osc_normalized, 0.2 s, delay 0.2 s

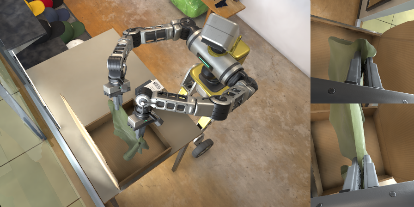R 586 -45 323, 28 44 -85, 95 1 31, 7. L 586 126 322, 30 28 -91, 95 0 31, 7. Base. Camera 825 475 1403, -32 -36 -88, -81 59 5

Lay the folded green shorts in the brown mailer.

[0.081, 0.004, -0.054, 0.001, -0.073, -0.012, 0.86, 0.082, 0.007, -0.058, 0.001, -0.068, 0.001, 0.91, 0.000, 0.000, 0.000]
